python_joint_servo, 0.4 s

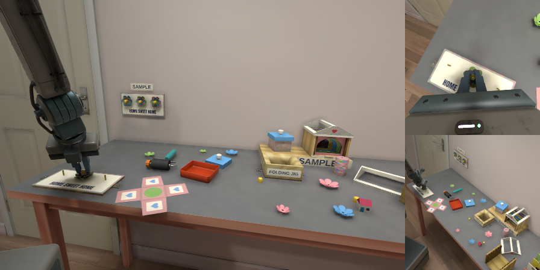R joints 17 19 2 141 125 12 34, 467 -72 38, 48 5 -88, 12 -99 1, 12. Torso joints 383. Base. Camera -142 -286 294, 94 -23 -26, -23 -97 2
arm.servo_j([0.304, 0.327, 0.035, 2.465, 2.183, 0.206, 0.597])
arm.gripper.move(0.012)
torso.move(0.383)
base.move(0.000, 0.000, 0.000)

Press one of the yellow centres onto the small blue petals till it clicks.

arm.servo_j([0.258, 0.371, -0.012, 2.452, 2.240, 0.232, 0.544])
arm.gripper.move(0.000)
torso.move(0.381)
